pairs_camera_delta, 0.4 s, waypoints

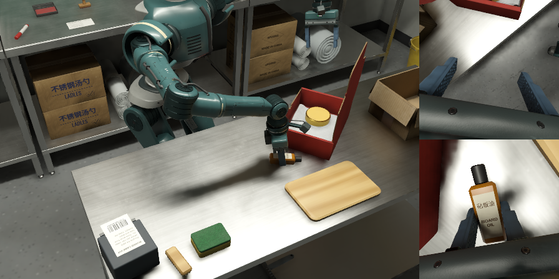R 237 60 1426, 20 75 63, -6 65 -76, 33. L 418 -356 1628, 10 92 37, -88 -10 47, 90. Base. Camera 994, 0 -76 -65

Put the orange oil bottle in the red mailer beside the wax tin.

R: position x=-4 y=-16 z=-13 grip=-33 | L: rotation rx=+0.0 ry=-0.1 rz=+0.0 | base forward=+0 left=+0 turn_left=+0.0
